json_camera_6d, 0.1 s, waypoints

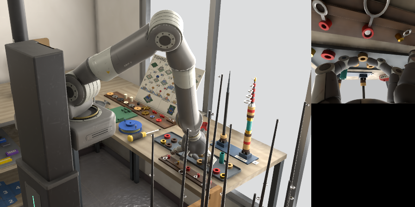R 191 246 1559, 24 67 70, -75 -33 57, 21, tips 0 -24 158, 30 124 157, 0 20 161, -30 124 157. Base. Camera 856, 1 -92 -39
{"arm": {"position": [0.191, 0.246, 1.559], "rotation": [-0.612, 0.666, -0.427, -0.754, -0.328, 0.568], "gripper": 0.021, "thumb": [0.000, -0.024, 0.158], "index": [0.030, 0.124, 0.157], "middle": [0.000, 0.020, 0.161], "ring": [-0.030, 0.124, 0.157]}, "base": [0.000, 0.000, 0.000]}

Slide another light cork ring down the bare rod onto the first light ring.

{"arm": {"position": [0.192, 0.243, 1.558], "rotation": [-0.612, 0.666, -0.427, -0.754, -0.328, 0.568], "gripper": 0.006, "thumb": [0.000, -0.022, 0.156], "index": [0.030, 0.117, 0.163], "middle": [0.000, 0.014, 0.157], "ring": [-0.030, 0.117, 0.163]}, "base": [0.000, 0.000, 0.000]}
